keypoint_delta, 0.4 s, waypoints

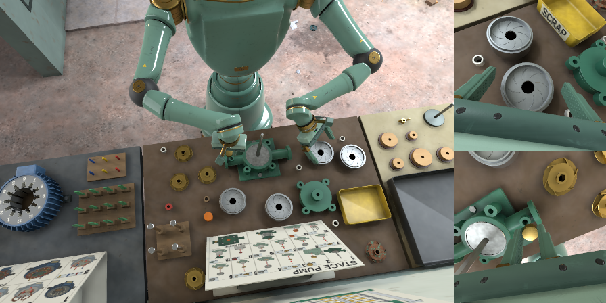R -12 973 371, -1 100 -2, -99 -1 11, 24. L 343 1017 401, 57 71 -42, -60 1 -80, 110. Base. Camera 1078, -2 93 36, 100 2 0

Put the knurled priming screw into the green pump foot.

R503501505477499503525500499 L500500500 B500500500
